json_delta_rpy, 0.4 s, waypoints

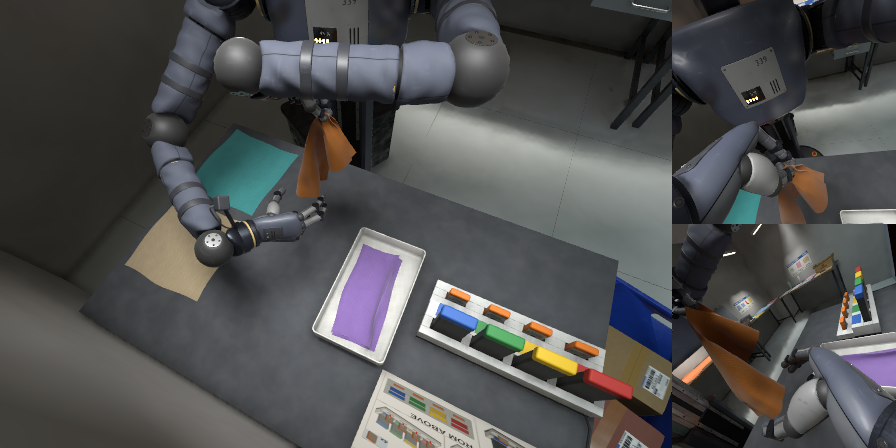R 389 -78 214, -91 22 -34, 24 97 0, 80, tips 15 -1 124, 23 94 125, 7 94 125, -10 40 66, -22 39 59. L 313 -18 393, 2 34 -94, 100 -6 0, 0, tips 16 -39 123, 24 -51 126, 5 -49 125, -10 -43 56, -22 -42 51. Base. Camera 820 72 891, -47 -9 -88, -7 100 -6

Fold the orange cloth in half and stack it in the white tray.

{"right": {"position": {"x": -25.6, "y": 6.9, "z": -9.6}, "rotation": {"roll": 0.0, "pitch": -0.1, "yaw": 3.0}, "grip": 0.83, "thumb": {"thumb_x": 0.2, "thumb_y": 0.5, "thumb_z": -0.2}, "index": {"index_x": -0.1, "index_y": -0.4, "index_z": -0.1}, "middle": {"middle_x": -0.1, "middle_y": -0.3, "middle_z": -0.2}, "ring": {"ring_x": 0.0, "ring_y": 0.0, "ring_z": 0.1}, "little": {"little_x": 0.2, "little_y": 0.0, "little_z": -0.2}}, "left": {"position": {"x": 0.1, "y": 0.0, "z": 0.0}, "thumb": {"thumb_x": 1.6, "thumb_y": -16.8, "thumb_z": -6.7}, "index": {"index_x": -2.9, "index_y": 9.8, "index_z": -4.3}, "middle": {"middle_x": 0.2, "middle_y": 8.0, "middle_z": -5.0}, "ring": {"ring_x": -0.5, "ring_y": -0.3, "ring_z": -0.4}, "little": {"little_x": 0.6, "little_y": 0.4, "little_z": 0.7}}, "base": {"forward": 0.1, "left": 0.0, "turn_left": 0.0}}
